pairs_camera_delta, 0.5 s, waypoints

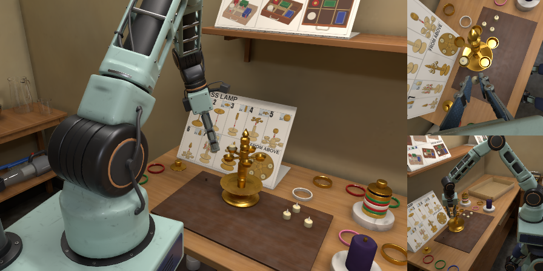R 32 23 1003, 28 87 40, 6 40 -91, 21. Base. Camera 624, 2 -91 -41

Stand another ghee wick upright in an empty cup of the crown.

position x=+26 y=-16 z=-30 rotation rx=+1.1 ry=-18.9 rz=-8.5 grip=-10 | base forward=+0 left=+0 turn_left=+0.0
